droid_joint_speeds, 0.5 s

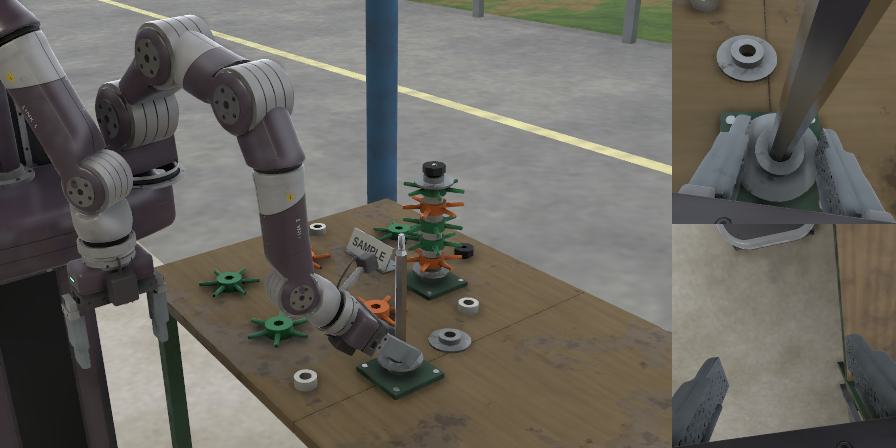R joints -37 22 26 104 0 28 37, 349 25 180, 0 0 -100, 0 100 0, 94. L joints 13 48 44 83 -111 49 -5, 421 432 55, 16 76 -63, 98 -20 1, 52. Torso joints 774. Base. Camera 1242 -243 731, -76 52 -40, 57 82 -2

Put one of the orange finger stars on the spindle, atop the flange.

[0.00, 0.00, 0.00, 0.00, 0.00, 0.00, 0.00, 0.00, -0.22, -0.41, 0.05, 0.38, 0.19, 0.02, 0.03, 0.44, 0.000, 0.000, 0.000, 0.000]
